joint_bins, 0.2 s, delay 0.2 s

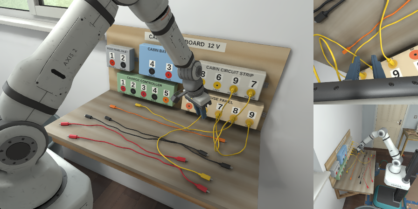R joints 18 35 103 -13 17 22, 656 -204 116, 38 -19 -91, 46 89 0, 24. Torso joints 543. Camera -70 -435 547, 75 47 -48, 55 -83 6

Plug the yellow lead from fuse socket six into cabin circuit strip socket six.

137 121 145 90 127 184 55 128
